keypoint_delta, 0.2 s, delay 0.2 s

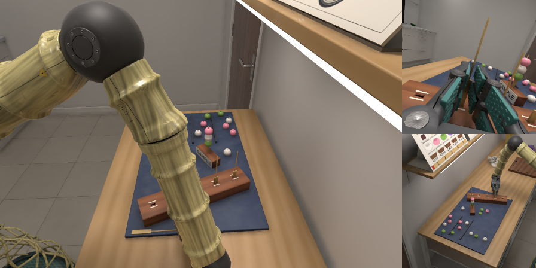R -71 538 461, -40 -1 92, 92 1 40, 11. Base. Camera 647, 0 59 80, 100 0 0

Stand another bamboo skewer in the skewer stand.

R498523500511500505491500496 B500500500
